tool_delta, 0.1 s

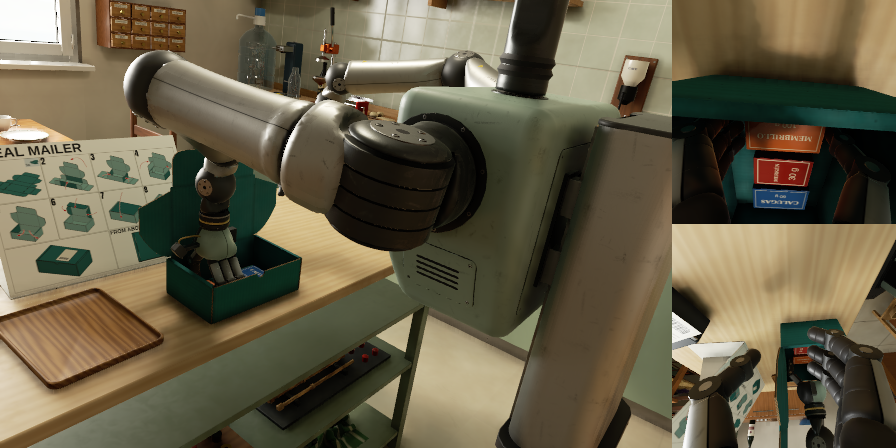R -59 390 1208, -27 91 -32, 75 -1 -67, 54, tips 0 -37 145, 23 35 147, 0 35 147, -23 35 147. L -196 536 950, 0 100 0, -75 0 66, 95, tips 0 58 145, 23 -55 147, 0 -55 147, -23 -55 147. Base. Camera 1380, 4 35 93, 99 -12 0

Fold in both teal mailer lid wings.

R500500500500500500501t500500500i500500500m500500500r500500500 L501500504500500500501t500501500i500500500m500500500r500500500 B500500500
